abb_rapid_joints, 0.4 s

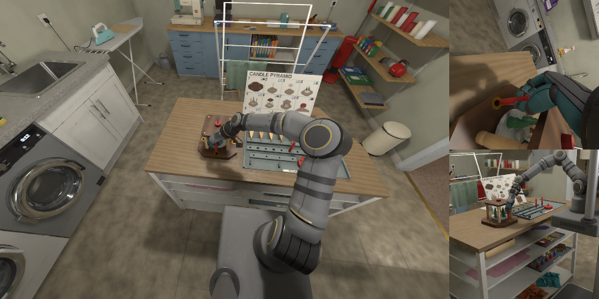R joints 20 46 53 100 3 31 -95, 463 263 101, 26 7 -96, -25 97 0, 7, tips 13 29 104, 20 48 105, 6 50 105. Torso joints 587. Base. Camera 12 167 709, 58 6 -81, 11 -99 0
MoveAbsJ [19.7,45.8,52.5,99.8,3.1,31.2,-95.1], vmax, fine, tool0;
g_MoveTo 7.2;
Set_thumb [12.9,29.3,104.4];
Set_index [20.2,48.5,105.0];
Set_middle [5.7,49.6,105.2];
Set_torso [586.6];
Set_base [0.0,0.0,0.0];

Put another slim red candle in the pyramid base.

MoveAbsJ [20.5,47.9,52.7,99.4,3.2,31.0,-96.5], vmax, fine, tool0;
g_MoveTo 0.0;
Set_thumb [13.6,37.7,101.8];
Set_index [19.3,44.6,103.6];
Set_middle [5.4,44.8,103.1];
